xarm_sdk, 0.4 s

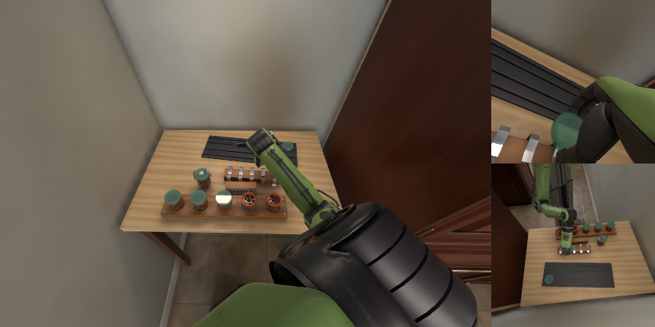R 495 -386 113, 0 0 -100, 60 -80 0, 52, tips 15 13 124, 24 80 126, 7 81 126, -10 42 56. Base. Camera 114 -44 698, 52 -36 -77, -57 -82 0
arm.set_servo_cartesian([495.3, -386.4, 113.1, 179.9, 0.2, 36.6])
arm.set_gripper_position(462)
arm.move_thumb(15.4, 13.1, 124.5)
arm.move_index(24.1, 79.8, 125.6)
arm.move_middle(6.7, 80.8, 125.6)
arm.move_ring(-10.0, 42.2, 56.1)
base.move(0.0, 0.0, 0.0)

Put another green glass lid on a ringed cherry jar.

arm.set_servo_cartesian([431.0, -302.3, 123.0, 180.4, 0.4, 51.7])
arm.set_gripper_position(331)
arm.move_thumb(15.5, 27.3, 123.3)
arm.move_index(23.5, 73.4, 125.1)
arm.move_middle(6.6, 72.1, 124.1)
arm.move_ring(-9.9, 42.3, 56.0)
